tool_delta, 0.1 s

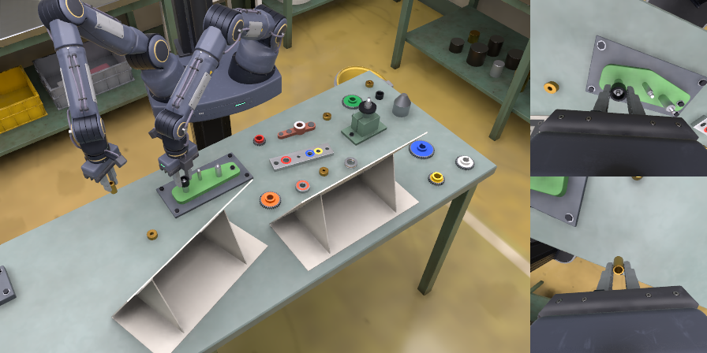R -486 1136 975, 0 100 0, -44 0 -90, 19. L -280 1163 1012, 0 100 0, 68 1 74, 29. Base. Camera 2091, -2 75 66, 100 3 0

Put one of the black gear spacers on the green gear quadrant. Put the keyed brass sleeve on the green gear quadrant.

R500500500500500500481 L500501509500500500471 B500500500
